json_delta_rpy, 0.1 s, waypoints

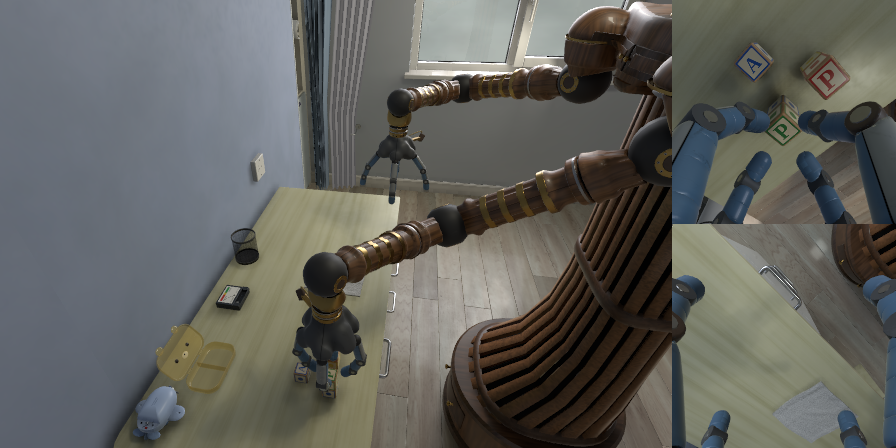R 585 -220 940, 0 0 -100, 0 100 0, 195, tips 0 -110 179, 109 0 179, 0 109 179, -109 0 179. L 671 469 835, 0 0 -100, 0 -100 0, 47, tips 0 33 179, 34 0 179, 0 -33 179, -33 0 179. Camera 543 968 1588, 17 -80 -57, -98 -20 -2

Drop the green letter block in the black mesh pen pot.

{"right": {"position": {"x": 0.5, "y": 0.0, "z": -0.1}, "rotation": {"roll": -0.1, "pitch": 0.0, "yaw": 0.0}, "index": {"index_x": -0.1, "index_y": 0.0, "index_z": 0.0}, "ring": {"ring_x": 0.1, "ring_y": 0.0, "ring_z": 0.0}}, "left": {"position": {"x": 1.0, "y": 0.8, "z": -28.6}, "rotation": {"roll": 0.8, "pitch": -0.2, "yaw": 0.4}, "thumb": {"thumb_x": 0.0, "thumb_y": 0.3, "thumb_z": -0.3}, "index": {"index_x": 0.2, "index_y": 0.0, "index_z": 0.1}, "middle": {"middle_x": 0.0, "middle_y": -0.4, "middle_z": 0.1}, "ring": {"ring_x": -0.4, "ring_y": 0.0, "ring_z": 0.1}}}
